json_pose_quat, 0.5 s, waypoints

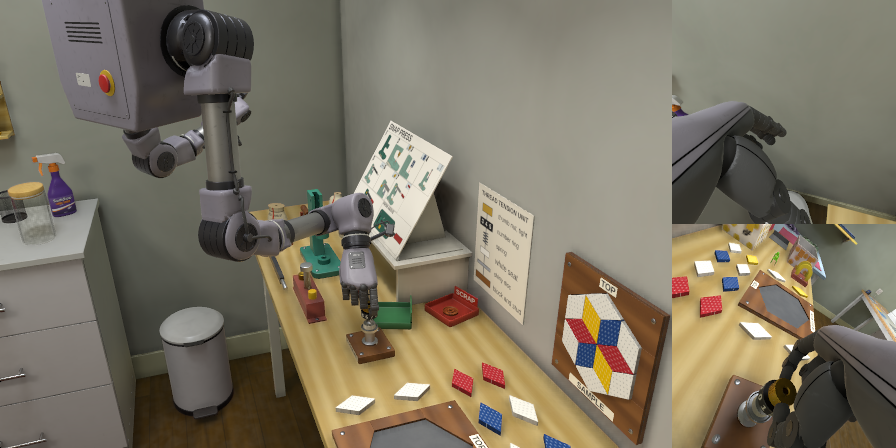R 220 -402 103, 0 0 -100, -73 -68 0, 12, tips 15 27 108, 22 63 110, 5 45 63, -12 43 55, -28 40 51. L 546 418 301, 38 6 -92, 2 -100 -5, 96, tips 15 12 123, 26 -105 124, 5 -106 125, -16 -106 122, -40 -102 103. Camera -637 -1060 779, 70 60 -40, 64 -77 -4
{"right": {"position": [0.220, -0.402, 0.103], "rotation": [0.002, 0.916, -0.401, 0.001], "gripper": 0.012, "thumb": [0.015, 0.027, 0.108], "index": [0.022, 0.063, 0.110], "middle": [0.005, 0.045, 0.063], "ring": [-0.012, 0.043, 0.055], "little": [-0.028, 0.040, 0.051]}, "left": {"position": [0.546, 0.418, 0.301], "rotation": [0.028, -0.981, -0.003, -0.194], "gripper": 0.096, "thumb": [0.015, 0.012, 0.123], "index": [0.026, -0.105, 0.124], "middle": [0.005, -0.106, 0.125], "ring": [-0.016, -0.106, 0.122], "little": [-0.040, -0.102, 0.103]}}

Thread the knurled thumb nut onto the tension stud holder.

{"right": {"position": [0.220, -0.403, 0.102], "rotation": [0.000, 0.930, -0.368, 0.004], "gripper": 0.013, "thumb": [0.015, 0.026, 0.108], "index": [0.022, 0.064, 0.110]}}
